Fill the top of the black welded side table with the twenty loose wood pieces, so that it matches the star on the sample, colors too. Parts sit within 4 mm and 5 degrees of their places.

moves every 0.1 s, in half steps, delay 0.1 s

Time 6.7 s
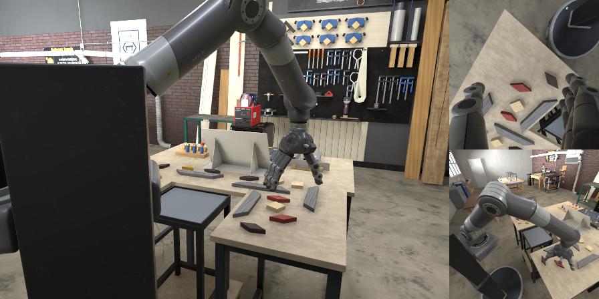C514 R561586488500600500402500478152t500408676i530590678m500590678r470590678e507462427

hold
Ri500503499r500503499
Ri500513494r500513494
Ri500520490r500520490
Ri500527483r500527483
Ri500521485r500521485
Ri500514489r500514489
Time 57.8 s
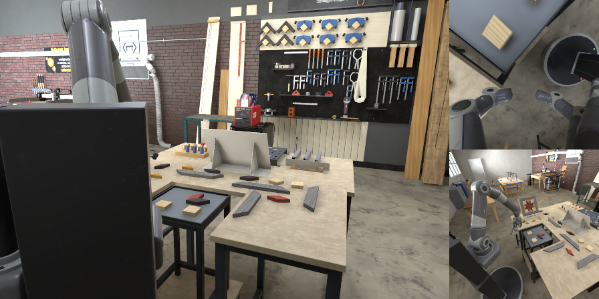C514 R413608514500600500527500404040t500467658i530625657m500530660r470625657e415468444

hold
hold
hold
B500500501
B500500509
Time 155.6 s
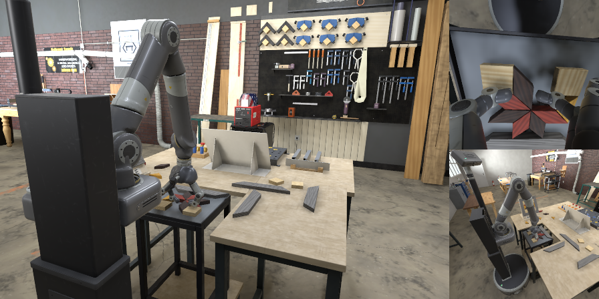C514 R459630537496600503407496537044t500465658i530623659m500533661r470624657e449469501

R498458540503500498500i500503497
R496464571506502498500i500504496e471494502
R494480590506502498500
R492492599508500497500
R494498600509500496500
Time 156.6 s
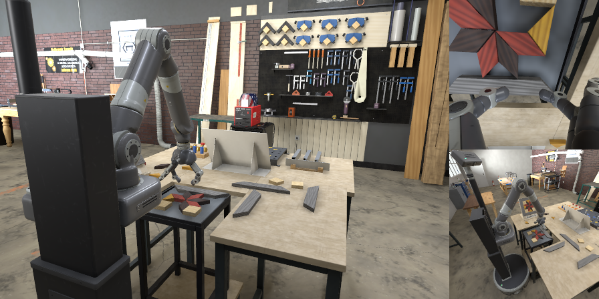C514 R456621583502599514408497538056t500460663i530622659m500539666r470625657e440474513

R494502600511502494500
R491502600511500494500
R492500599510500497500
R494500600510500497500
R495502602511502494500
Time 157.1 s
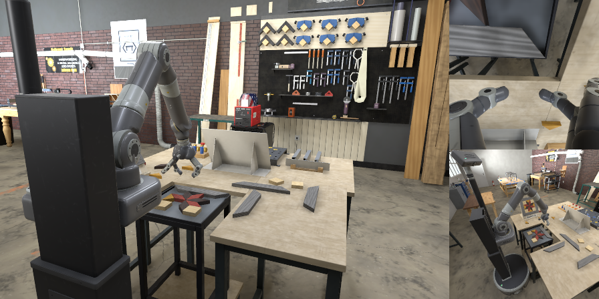C514 R454622611506597522408496539056t500459663i530622659m500539666r470625657e437483525

R494502600511502494500
R492500599510500497500
R494500598510500497500e480552543
R494502600511500494500e477556543
R492502602511500494500e484562542
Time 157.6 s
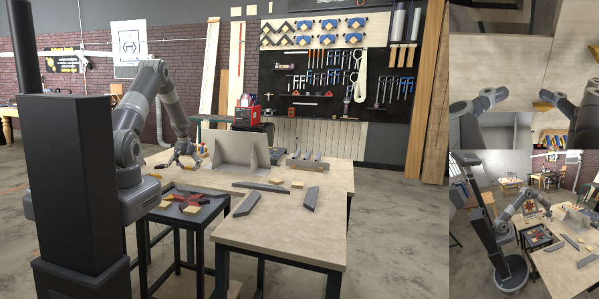C514 R452622639509595530408497540056t500459663i530622659m500539666r470625657e433497538

R494502600510502497500e486568541
R498502600510502497500
R496502596511500494500
R495502589511500494500
R495502576510500497500
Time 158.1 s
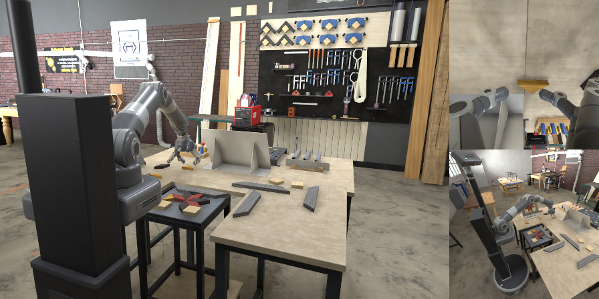C514 R450622667514592537409497540056t500459663i530622659m500539666r470625657e429518550

R499502558
R501508537504500499500
R502512519504500499500
R500508507
hold
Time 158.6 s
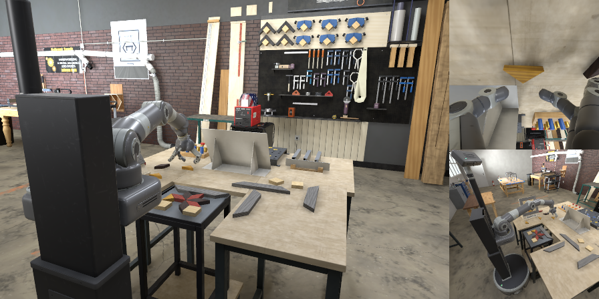C514 R449624679515590541409496541056t500459663i530622659m500539666r470625657e428538555

hold
hold
hold
R501512502
R503524500500500497500
R502532499
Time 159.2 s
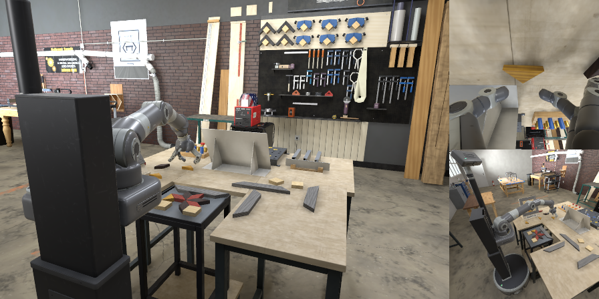C514 R449625679515590541409496540056t500459663i530622659m500539666r470625657e428539555

R500530500
R502524499
R503516500
R500508500
hold
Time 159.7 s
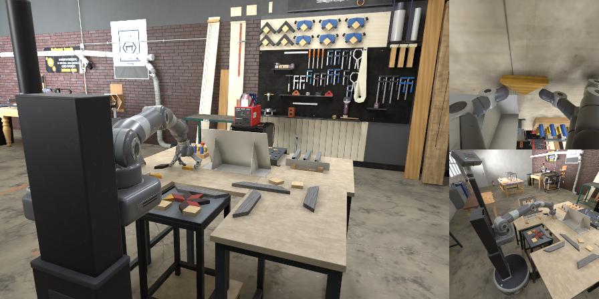C514 R450632679516590541409497540056t500459663i530622659m500539666r470625657e428543556

hold
hold
R499498486
R495498471
R492498460
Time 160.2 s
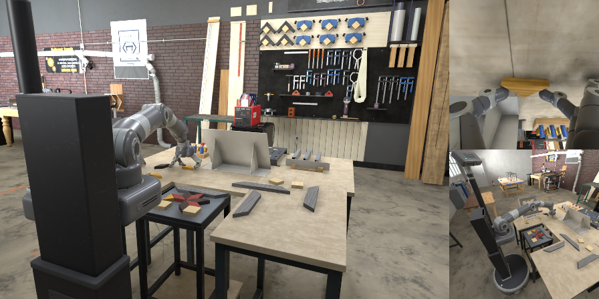C514 R449633677516590541409497540056t500459663i530622659m500539666r470625657e428540555

R494498459
R494500459
R493500458
R492500456
R493498458
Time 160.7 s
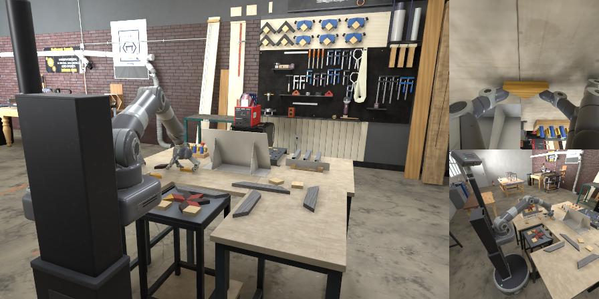C514 R447633665516589542409497540056t500459663i530622659m500539666r470625657e426523552

R494500459
R494500459
R494500459
R494498459
R494500459
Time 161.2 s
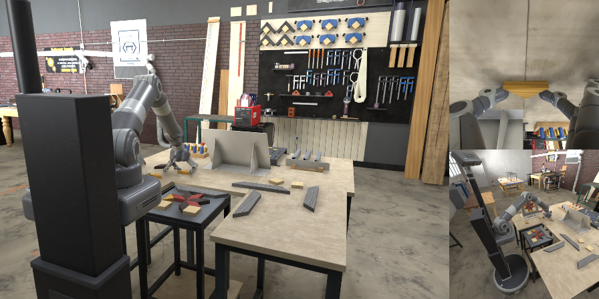C514 R445633654516589542409497540056t500459663i530622659m500539666r470625657e424511547

R492500460
R493500465
R495500471
R498500484
hold
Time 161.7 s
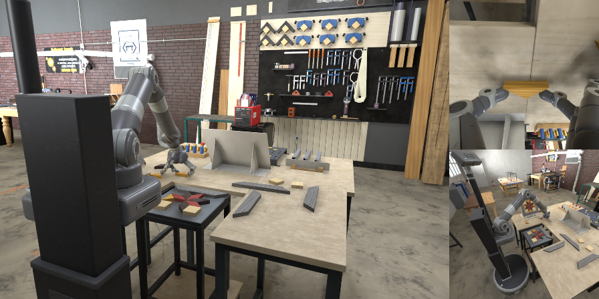C514 R444632644516590542409497540056t500459663i530622659m500539666r470625657e422504544

R500500500
hold
R500498500
R501490502
R502480506
R501472502
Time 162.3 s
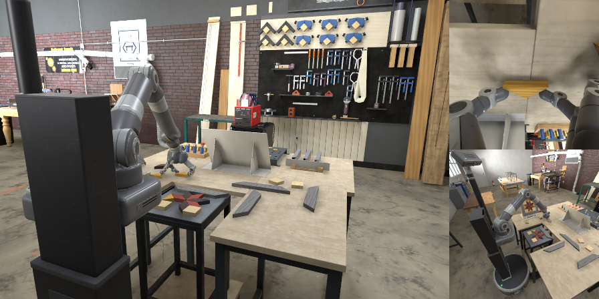C514 R444632644516590541409497540056t500459663i530622659m500539666r470625657e422503543

R500472497
R499478496
R499484496
hold
hold
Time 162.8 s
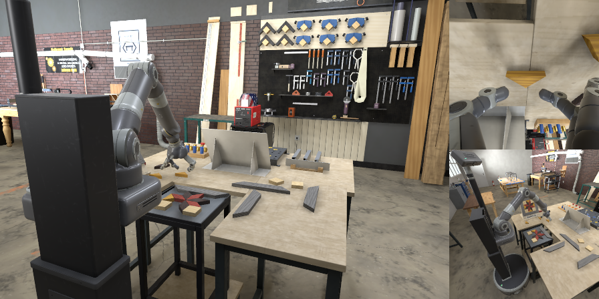C514 R444625644516590541409497540056t500459663i530622659m500539666r470625657e422499541

hold
hold
R500484500501506504500t500502497i500503498m500495494
R500472500502516509500t500505494
R501478502502532516500t500505495m500495496
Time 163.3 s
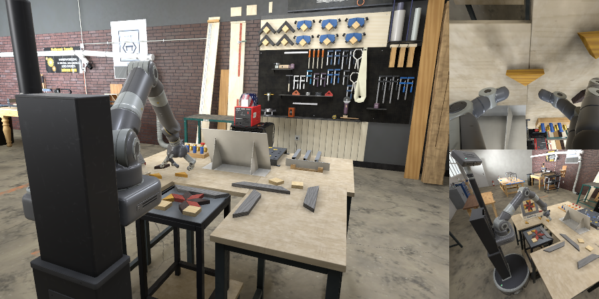C514 R444623644515590541410495544052t500460662i530623658m500535663r470625657e422498540

R498492501503548523500m500497499
R498500501502556526500
R501500502502558526500t500501500
R500500500501558524500t500498503m500498499
R500500500501556524500t500502502i500496503m500493498r500496503
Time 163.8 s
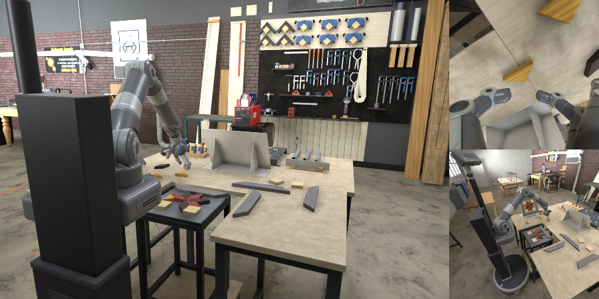C514 R444621644514592536445477580044t500465657i530625657m500532660r470625657e420499540

R498500501501556524500t500499501i500500501m500499500r500500501e480514507
R501500502500558523500t500503498i500498502m500496499r500498502
R498500501501558522500t500501499i500502498m500504501r500502498
R500502500501558522500
R502500499500558520500
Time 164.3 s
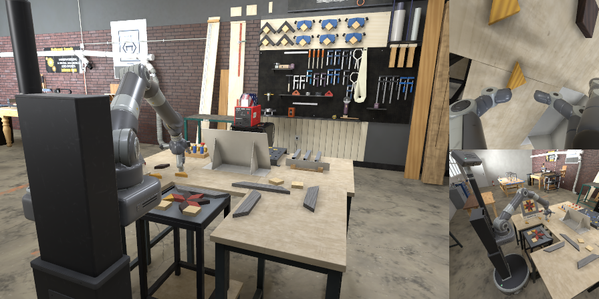C514 R443621644511595530503469595040t500466658i530623658m500529659r470623658e414503542

R501500502499560518500
R498502501499560518500
R498500501499558518500
R501500502499558518500
R500500500499560516500
